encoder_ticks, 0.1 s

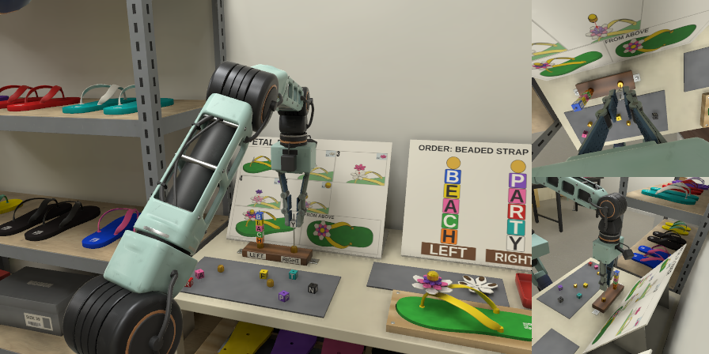R joints 9 41 25 65 -16 77 5, 628 53 108, 0 0 -100, 16 -99 0, 15. Torso joints 271. Base. Camera -305 -390 502, 84 47 -27, 48 -88 -3
2145,2511,2327,2791,1865,2926,2105,15,271,0,0,2048

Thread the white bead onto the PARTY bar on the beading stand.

2147,2525,2320,2833,1861,2870,2110,8,271,0,0,2048
